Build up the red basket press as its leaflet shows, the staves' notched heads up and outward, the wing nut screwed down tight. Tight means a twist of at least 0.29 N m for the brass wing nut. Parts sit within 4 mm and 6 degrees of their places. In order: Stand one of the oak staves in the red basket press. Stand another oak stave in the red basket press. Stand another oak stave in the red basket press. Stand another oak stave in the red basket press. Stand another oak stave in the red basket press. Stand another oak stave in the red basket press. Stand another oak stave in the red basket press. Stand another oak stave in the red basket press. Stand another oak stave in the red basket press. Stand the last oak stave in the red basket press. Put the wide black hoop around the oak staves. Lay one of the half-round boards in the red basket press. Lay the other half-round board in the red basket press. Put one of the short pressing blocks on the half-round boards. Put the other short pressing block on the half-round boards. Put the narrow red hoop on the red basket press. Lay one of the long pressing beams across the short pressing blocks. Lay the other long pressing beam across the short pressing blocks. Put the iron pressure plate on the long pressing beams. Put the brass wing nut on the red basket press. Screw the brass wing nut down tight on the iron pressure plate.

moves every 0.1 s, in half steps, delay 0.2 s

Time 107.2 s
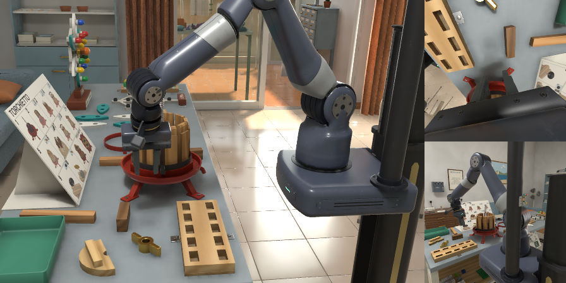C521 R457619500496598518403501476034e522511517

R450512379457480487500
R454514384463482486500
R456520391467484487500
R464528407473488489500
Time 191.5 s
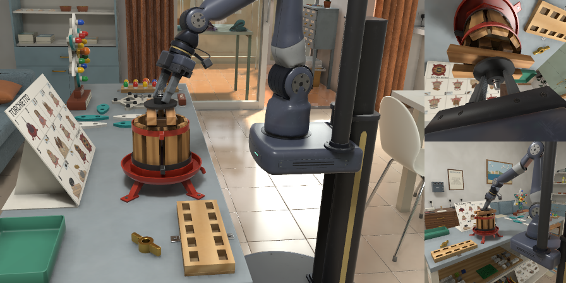C521 R463587554462588472560500420037e551490599

hold
R502498501
hold
hold
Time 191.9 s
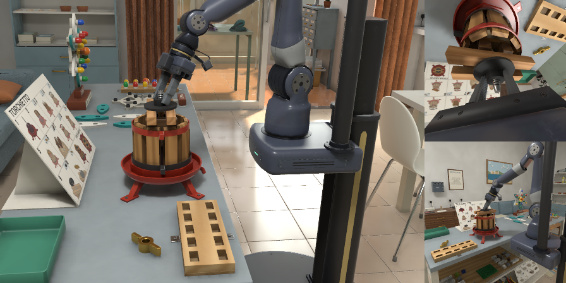C521 R463588554461588471560500420037e551490599

hold
R499500502500500500517
hold
hold
hold
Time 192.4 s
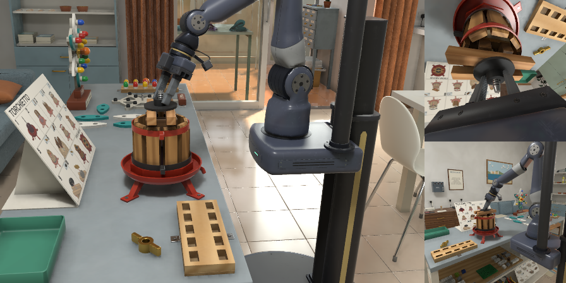C521 R463588554461588472560500420037e551490599

hold
hold
R502500501
hold
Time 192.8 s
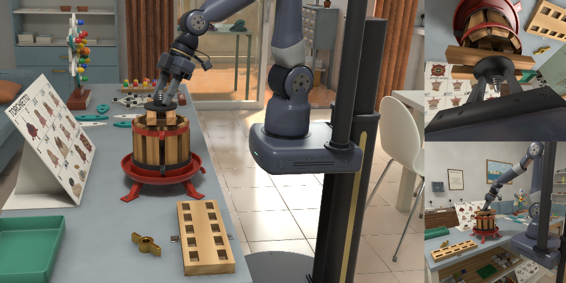C521 R463588554461588472560500420054e551490599

R502490501
R502470501
R497456495500496497500
R486458479500490497500
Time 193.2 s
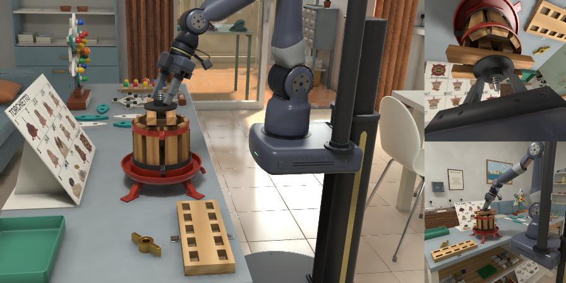C521 R463585554462588472560500420054e553489599

R472478458502484497500
R457504435507474495500
R450524418508462493500
R454540407509454492500
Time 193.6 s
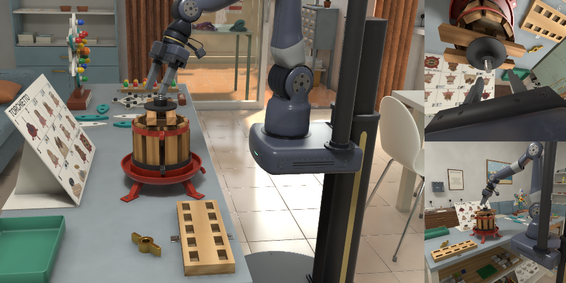C521 R457580545468590469570500428054e545491595

R465546399512446491500
R482550394515440494500
R500552390517434495500
R516552396518432496500
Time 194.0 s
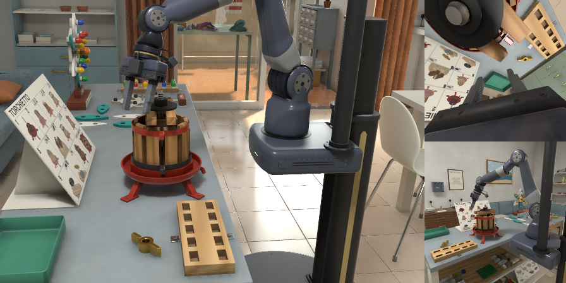C521 R449590523487594469592500461054e524500580

R527550399520432498500
R535550398518432499500
R538550400518434504500
R538554403515436507500
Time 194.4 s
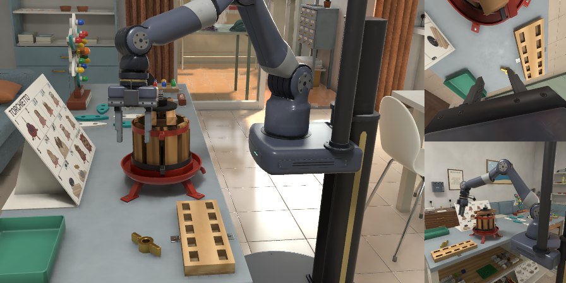C521 R454602499503598481599500513054e513515561

R535562408515440507500
R529572418512448507500
R525584430509454507500
R517584452507464508500
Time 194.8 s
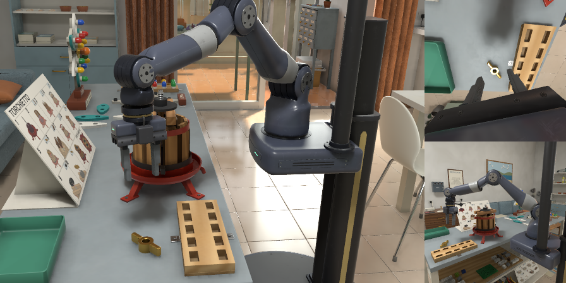C521 R461616478504600495583499556054e512532543

R511574473503474505500
R504558488502484504500
R502538497500492503500
R502516501
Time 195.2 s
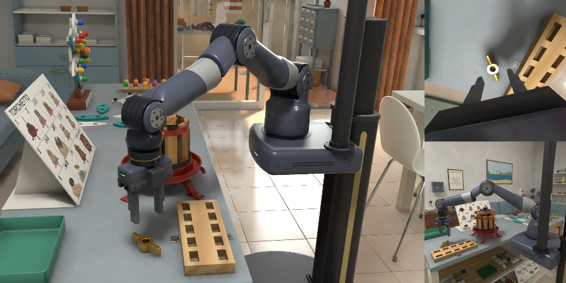C521 R463633471501600500569499572054e511546535

hold
hold
hold
hold
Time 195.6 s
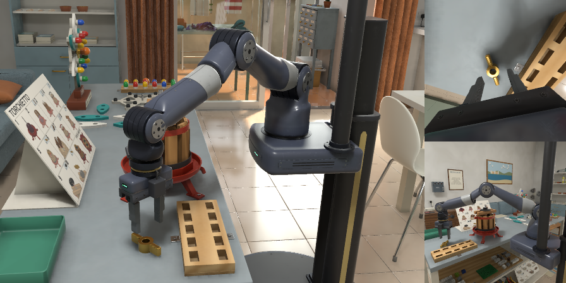C521 R463636471500600500568500573054e511546534

hold
R502496501
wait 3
R498516499500502500504
R495534493
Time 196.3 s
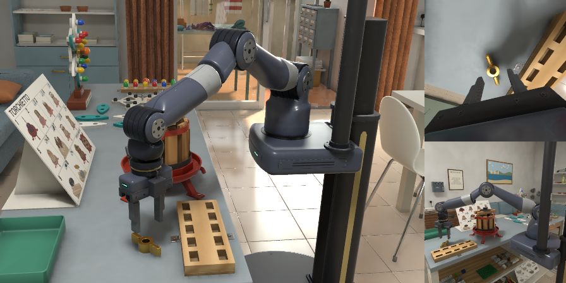C521 R463635471500600500568500573054e511546534

R495544493500502500500
R498542496
R500534500
R502524501
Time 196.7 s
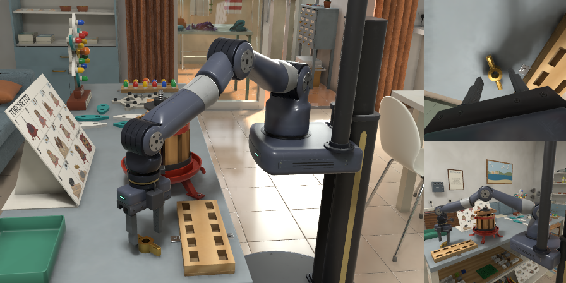C521 R462644469500600500569499572058e510554532

R502512501
R502502501
hold
hold
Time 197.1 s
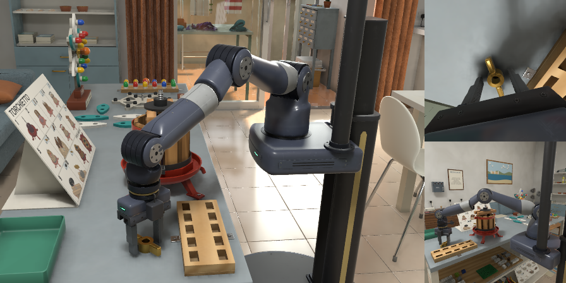C521 R462648469500600500569500572058e509556532

R500498503499500502460
R500498503499500502460
R502498501500500500460
R502498501500500500460
R502498501500500500460
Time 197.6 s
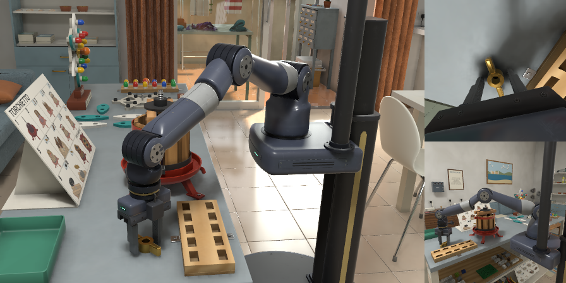C521 R462648469500600500569500572045e510556532

hold
R500492503
R500472503
R501448506500502500500
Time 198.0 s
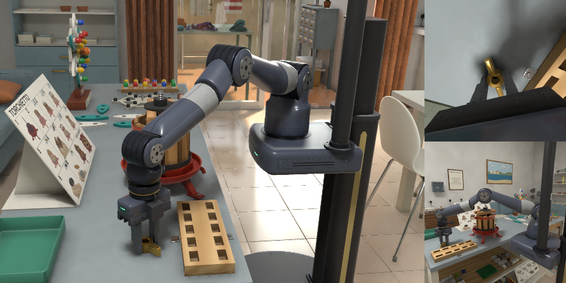C521 R462648469500600500569500572034e510556532

R503426522500504500500
R502410542500506500500
R501400560500508500500
R503402574500510500500
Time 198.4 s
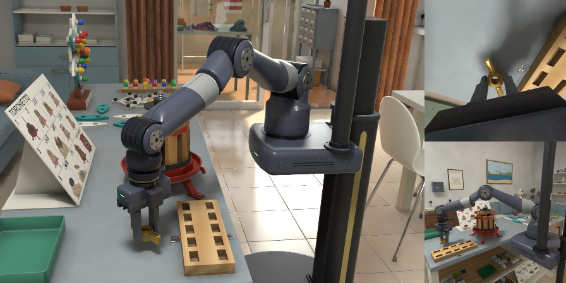C521 R462636472500600500571500571034e511543536

R502406581500512500500
R501406585501514498500
R501410585501514498500
R503408587500516500500
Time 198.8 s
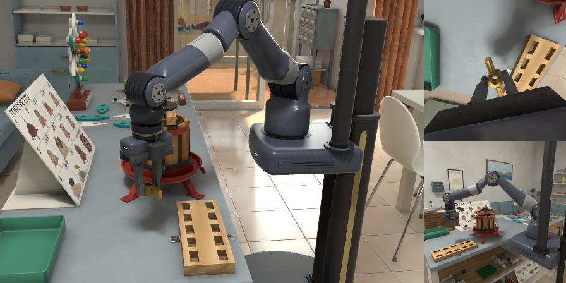C521 R462616488500600499576501565034e515522549

R503410589500516500500
R501414592501516498500
R500420594503516500500
R502422598503516500500
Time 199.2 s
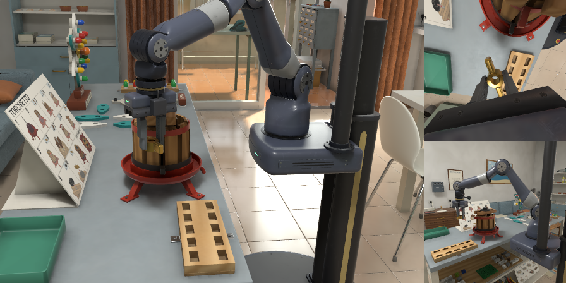C521 R463596507500600499583501555034e522507565

R503428599501514498500
R502434604500514500500
R501440608500512500500
R501450605501510498500
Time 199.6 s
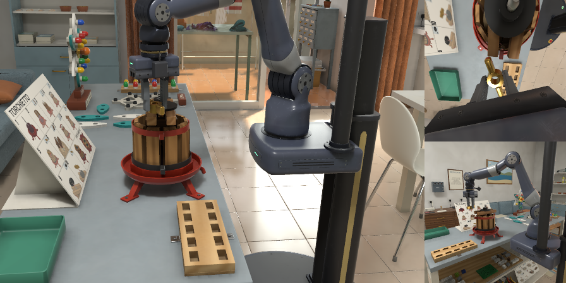C521 R463580528500600500589500545034e530498580

R500466597503508500500
R502486578502506501500
R502508550500504500500
R500522526
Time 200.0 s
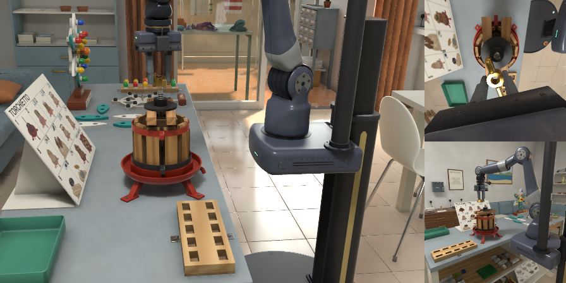C521 R463572549500600500592500539034e537493590

R498516509
hold
R500498503
hold
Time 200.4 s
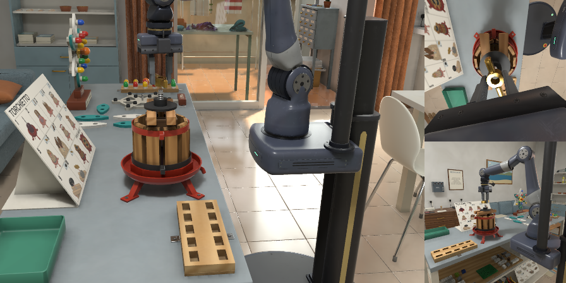C521 R463575554500600500593500538034e537493591

R502498501
hold
hold
R502498501
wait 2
R502504501
R503508500
R503510500
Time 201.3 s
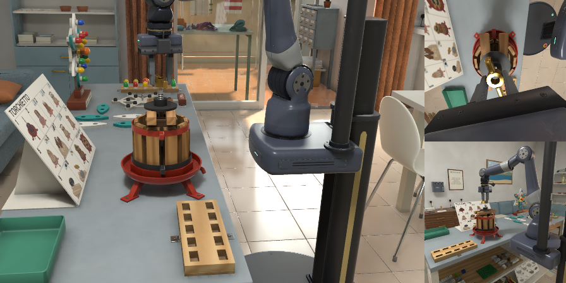C521 R464576554500600500593500538034e537493590

R502510501
R500512503
R500510503
R502506501500500500500
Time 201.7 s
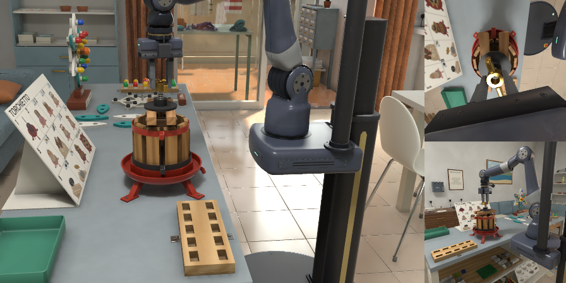C521 R464579554500600500593500538034e536493590

R502504501500506500500
R502504501500544500500
R502504501500584500500
R502504501500602500500
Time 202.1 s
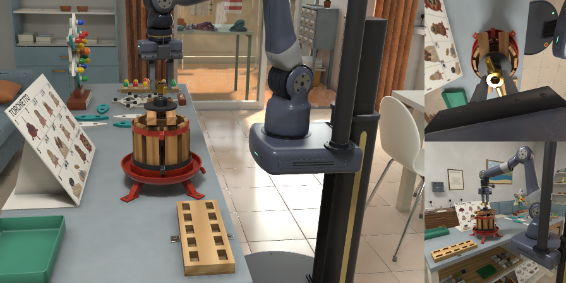C521 R464579554500600500597500524034e536494590

R502504501500604500500
R502504501500606500500
R502504501500606500500
R502504501500606500500
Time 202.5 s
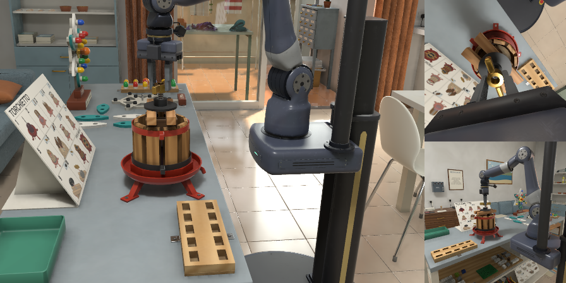C521 R463579554500600500586500449034e536494590

R502504501500606500500
R502504501500604500500
R502504501500608500500
R502504501500608500500
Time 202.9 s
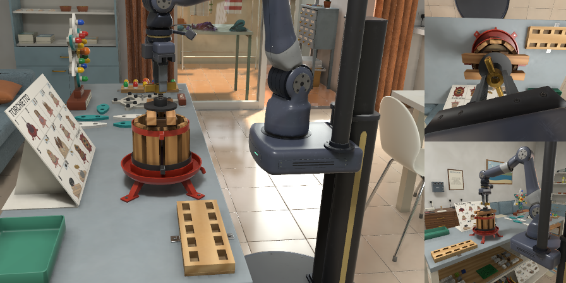C521 R463579554500600500524500403034e536494590

R503504500500608500500
R503502500500606500500
R503502500499608502500
R503502500499604502500
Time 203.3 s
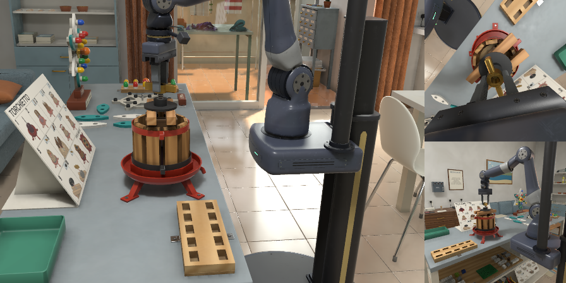C521 R463579554500600500446500416034e536494590

R503502500499598502500
R503502500499560502500
R501502498499522502500
hold
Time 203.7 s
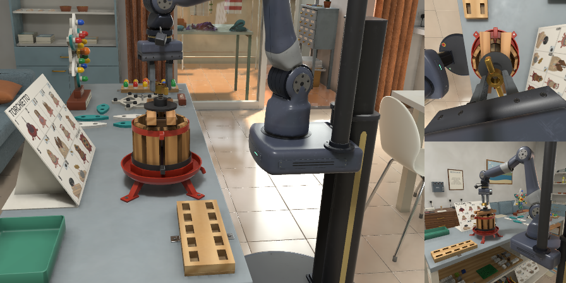C521 R464580554500600500406500466034e536493590

hold
R502498501500500500500
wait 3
R502500501500500500540
R502500501500500500540
R502498501500500500540
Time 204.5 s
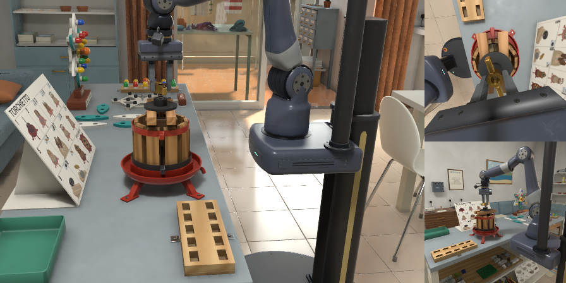C521 R464580554500600500405500468034e536493590

R502498501500500500540
R500500503500500500540
R500500503
hold
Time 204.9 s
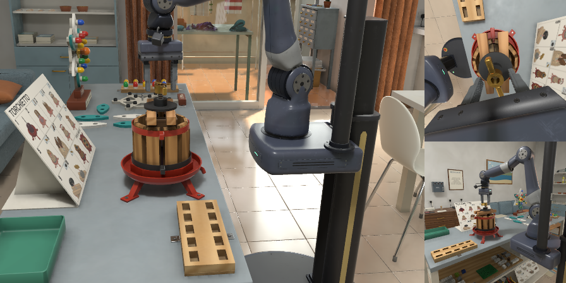C521 R464579554500600500405500468069e536493590

hold
hold
hold
hold
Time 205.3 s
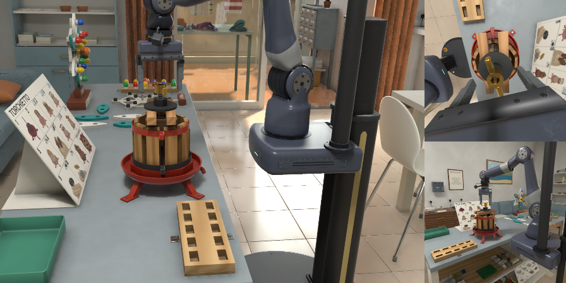C521 R464580554500600500405500468095e536493590

R499498520499490502500
R500500546500476500500
R509500566500468500500
R523500577500468500500
R548498568500468500500
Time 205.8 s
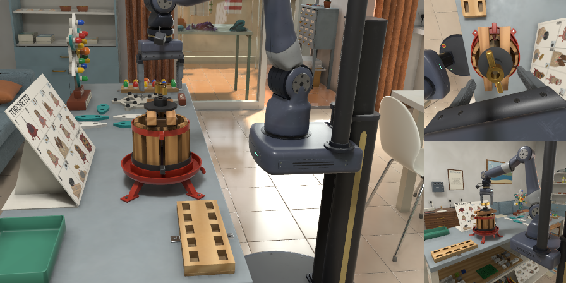C521 R464580561500600500410500457095e538492593

R568500543500468500500
R574500510501470498500
R565500480501470498500
R540502453500468500500
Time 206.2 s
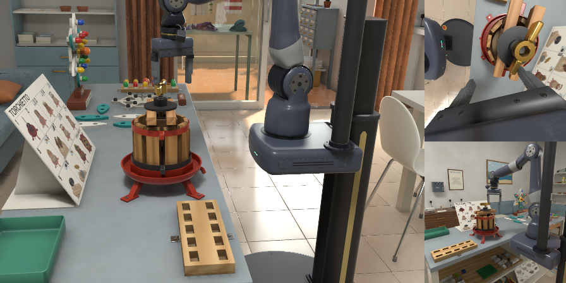C521 R475580572500600499423499436095e551490599

R508502435500468500500
R468502437501468498500
R437500448500468500500
R415500479500470500500
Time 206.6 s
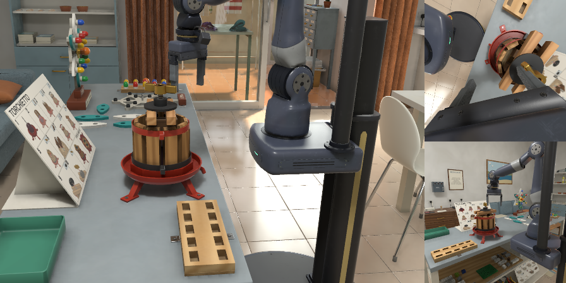C521 R480580561500600500440500420095e549490596

R409502515500470500500
R423502549497470500500
R443500575499468502500
R480500584500468503500
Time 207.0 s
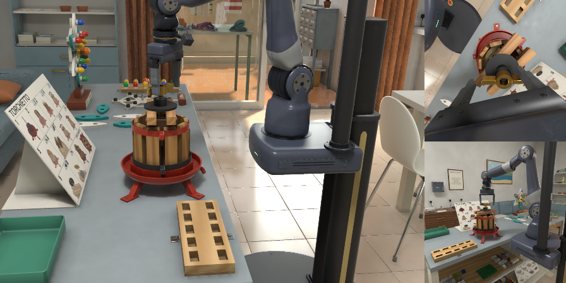C521 R463581559501600500462500408095e535494592

R515500578502470501500
R546500554500470500500
R563500524500470500500
R562500486502468501500
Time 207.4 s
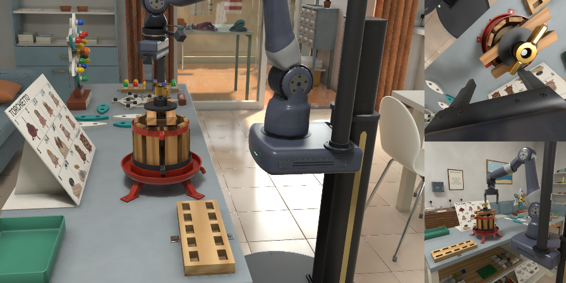C521 R461581575500600500484500401095e539492597

R550502453502468501500
R519502431501468498500
R484500421500468497500
R448500431498468499500
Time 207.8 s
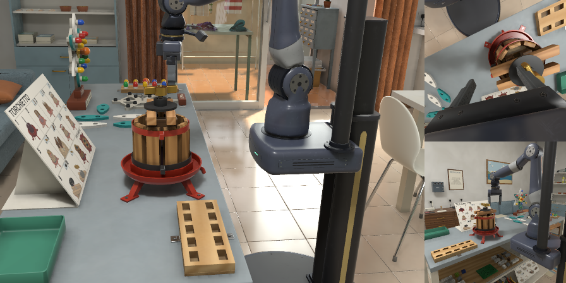C521 R472581570499600500509500400095e545491596

R422500454499470502500
R412500486499470502500
R414502521500470500500
R433502552500470500500
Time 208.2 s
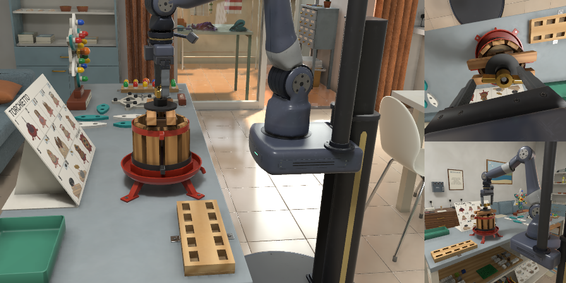C521 R459581557500600500533500405095e531495589

R461502571499470502500
R504500569499470502500
R537500557500468500500
R560500527502468501500
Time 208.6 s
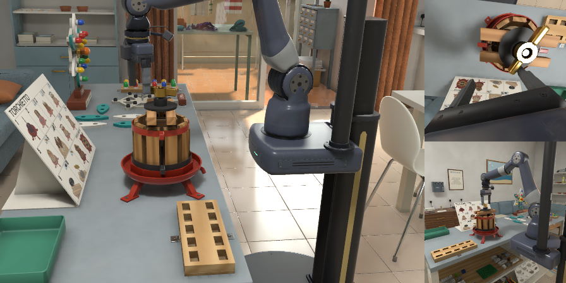C521 R447582569500600500554500416095e526497592

R571500495500470500500
R560500456500468500500
R540500427500468500500
R504500414500470500500
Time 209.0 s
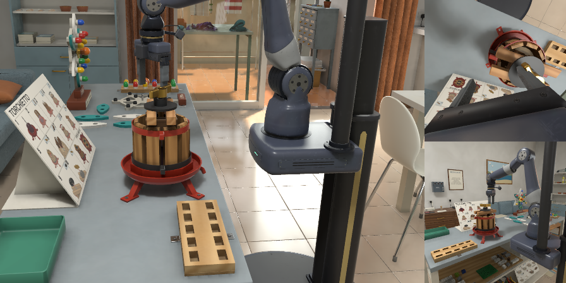C521 R460582571500600500572500431095e536493594

R471500414500468500500
R439500432498468499500
R420500462498470499500
R420500501499470502500
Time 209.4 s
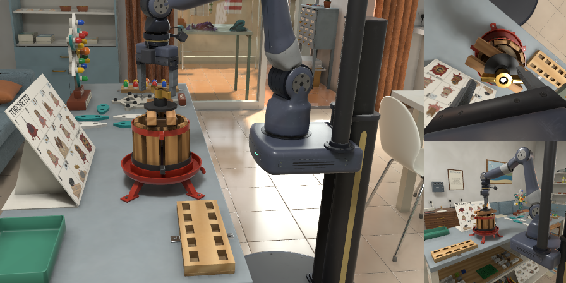C521 R458583553500600501587500451095e528497587

R431502532499470502500
R458500556499470502500
R494500566499470502500
R533500559499468502500
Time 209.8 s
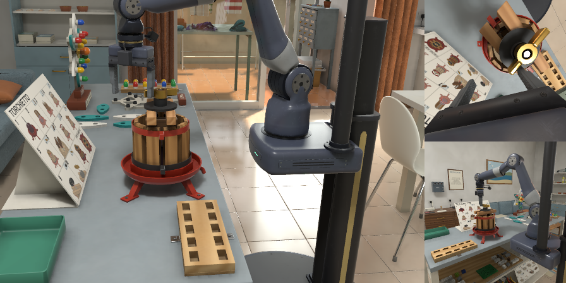C521 R442583555500600500596500473096e518502586

R561500538500470500500
R576500504500468500500
R578500470500468500500
R564500448501468498500
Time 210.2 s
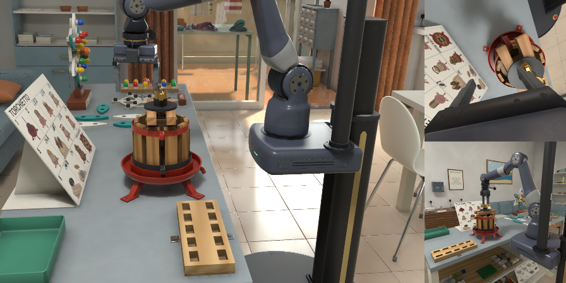C521 R450583565500600500600500496095e528496591

R539500444500470500500
R523500467500480500500
R521498496
R514498508
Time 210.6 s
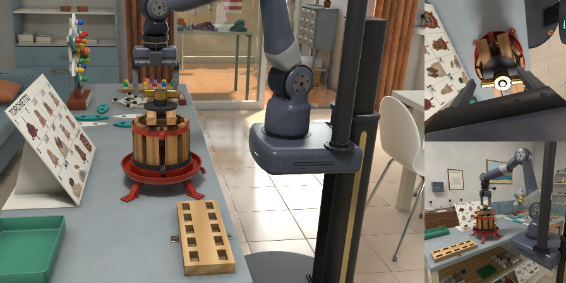C521 R461584554500600500598500519095e533494589

hold
hold
R502498501
hold
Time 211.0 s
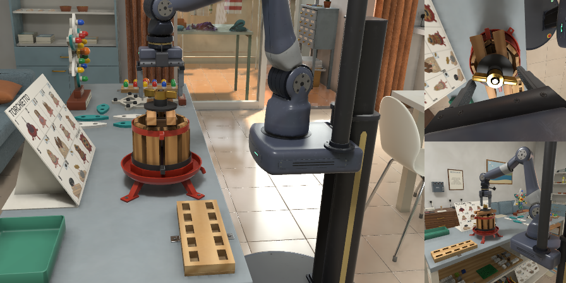C521 R464584554500600500598500521095e535494590

hold
R500498503
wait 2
R500498503500500500460
R502498501500500500460
R502500501500500500460
R502500501500500500464
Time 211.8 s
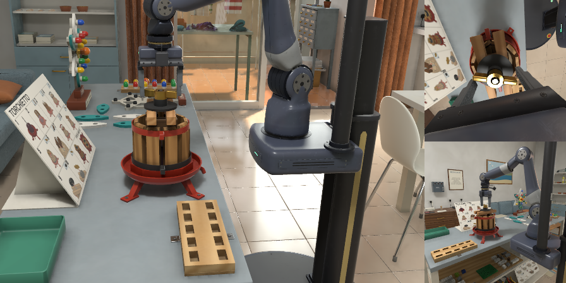C521 R464583555500600500598500521080e535494590

hold
hold
hold
hold
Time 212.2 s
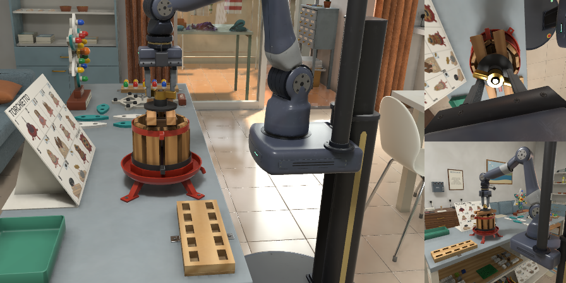C521 R463584554500600500598500521045e535494589

R502498504500502500500
R502498504500524500500
R502498504500550500500
R502498501500564500500
